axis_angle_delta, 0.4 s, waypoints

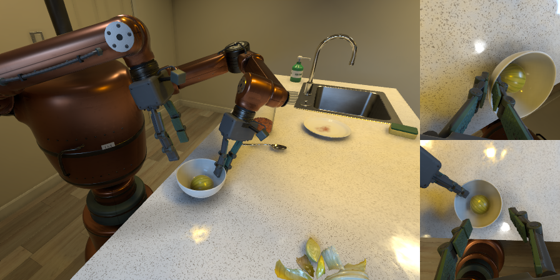R 493 266 187, 16 27 -95, 87 -50 0, 77. L 478 399 52, 5 -35 -94, 15 -92 35, 10. Camera 976 184 496, -80 29 -52, 33 94 0

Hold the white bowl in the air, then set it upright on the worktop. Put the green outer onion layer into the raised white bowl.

right position: 0.0 0.0 0.0; rotation: -0.79 0.57 0.22 0.3
left position: -0.1 0.0 0.0; rotation: 0.54 -0.84 0.02 0.5; gripper: 3.2
